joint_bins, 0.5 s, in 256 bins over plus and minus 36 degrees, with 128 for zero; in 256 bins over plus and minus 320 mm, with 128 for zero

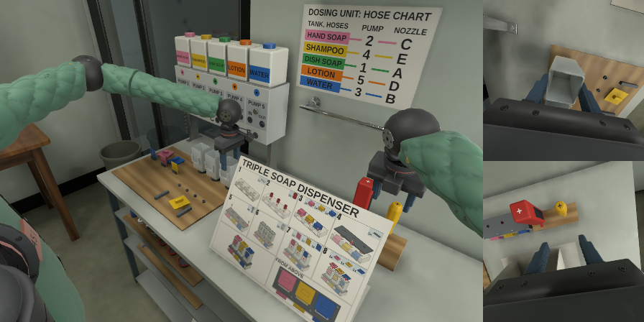R joints 89 65 -85 114 -103 80 -131, 766 -370 259, 33 1 -94, 1 -100 -1, 57. L joints 93 43 -104 103 89 -78 -30, 780 180 118, 0 0 -100, -100 0 0, 55. Torso joints 619. Base. Camera 163 -458 669, 62 58 -52, 68 -73 0

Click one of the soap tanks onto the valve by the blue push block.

128 128 126 128 127 126 128 133 135 124 134 130 136 120 132 105 130 128 128 128
